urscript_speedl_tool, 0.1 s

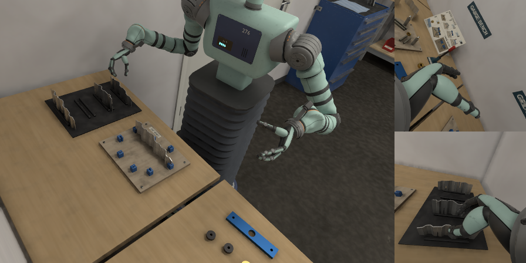R -231 737 1112, 20 84 -50, -93 0 -37, 33, tips 13 16 105, 18 62 105, 4 62 105. L 273 530 572, -99 -8 -7, -3 -39 92, 81, tips 13 10 103, 18 -89 104, 3 -89 105. Base. Camera 854, 11 68 73, 99 -17 0

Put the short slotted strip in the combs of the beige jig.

speedl(in_tool([-0.061, 0.002, 0.042, -0.14, 0.16, 0.23]), a=5) # right
rq_move(150) # right
set_thumb([0.000, 0.000, 0.000]) # right
set_index([0.000, 0.000, 0.000]) # right
set_middle([0.000, 0.000, 0.000]) # right
speedl(in_tool([0.000, 0.000, 0.000, 0.00, 0.00, 0.00]), a=5) # left
rq_move(0) # left
set_thumb([0.000, 0.000, 0.000]) # left
set_index([0.000, 0.000, 0.000]) # left
set_middle([0.000, 0.000, 0.000]) # left
set_base([0.000, 0.000, 0.00])
